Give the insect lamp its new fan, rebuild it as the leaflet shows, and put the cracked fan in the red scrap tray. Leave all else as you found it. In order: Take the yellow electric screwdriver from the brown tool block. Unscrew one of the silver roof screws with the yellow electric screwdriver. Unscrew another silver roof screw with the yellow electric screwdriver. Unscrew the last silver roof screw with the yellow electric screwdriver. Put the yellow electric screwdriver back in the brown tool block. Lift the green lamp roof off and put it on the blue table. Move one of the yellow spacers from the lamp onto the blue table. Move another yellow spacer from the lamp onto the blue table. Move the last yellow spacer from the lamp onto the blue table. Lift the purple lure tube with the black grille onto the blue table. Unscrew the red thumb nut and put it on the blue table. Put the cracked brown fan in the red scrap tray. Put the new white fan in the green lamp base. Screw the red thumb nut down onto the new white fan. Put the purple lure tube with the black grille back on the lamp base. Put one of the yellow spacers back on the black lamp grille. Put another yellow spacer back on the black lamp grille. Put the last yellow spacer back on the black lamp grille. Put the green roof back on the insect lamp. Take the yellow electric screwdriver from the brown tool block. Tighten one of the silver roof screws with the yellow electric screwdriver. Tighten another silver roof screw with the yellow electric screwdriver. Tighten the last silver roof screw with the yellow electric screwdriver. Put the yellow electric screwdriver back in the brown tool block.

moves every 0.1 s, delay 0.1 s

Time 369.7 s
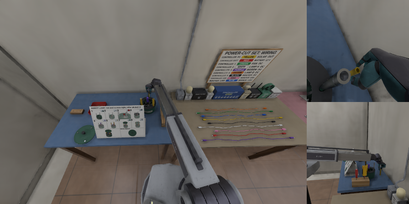C549 R487701459500600500439500579014t515525622i516572623m506536587r492531578l482532570e512647415

Rt500505500
Rt500504500i500498500
Rt500504500
Rt500504500i500498500
Rt500504500i500498500
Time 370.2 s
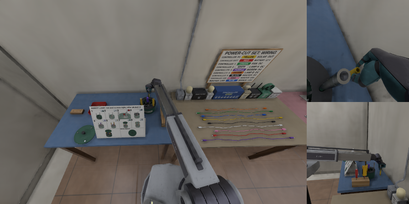C549 R487701459500600500439500579005t515533622i516569623m506536587r492531578l482532570e512647415

Rt500504500i500497500
Rt500504500
Ri500497500
Rt500502499
Rt500503498i500496499m500499497r500499497l501499498
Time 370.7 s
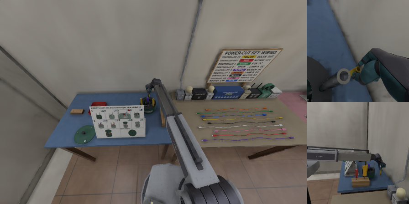C549 R487701459500600500439500579000t515536623i516567623m506536587r492531578l482532570e512647415

Rt500506498i500495499m500498496r500499496l501499496
Rm500498496r500499496
Rm500498496r500499496l501500497
Rm500499496r500499496l501500498
Rl501500498
